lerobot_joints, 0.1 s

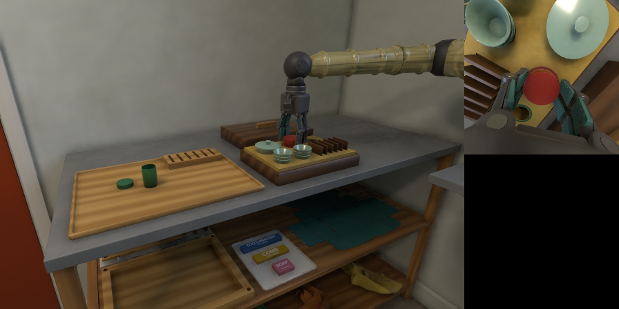R joints 106 89 71 120 89 88 -34, 546 -523 75, 0 0 -100, 91 -41 0, 59. Torso joints 597. Camera 380 364 349, 38 -86 -36, -92 -40 -1
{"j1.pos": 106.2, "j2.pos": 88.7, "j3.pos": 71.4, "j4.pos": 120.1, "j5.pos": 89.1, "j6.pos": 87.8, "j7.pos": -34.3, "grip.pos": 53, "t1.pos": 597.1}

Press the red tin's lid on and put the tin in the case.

{"j1.pos": 106.1, "j2.pos": 88.7, "j3.pos": 71.3, "j4.pos": 120.1, "j5.pos": 89.1, "j6.pos": 87.6, "j7.pos": -34.3, "grip.pos": 63, "t1.pos": 597.1}
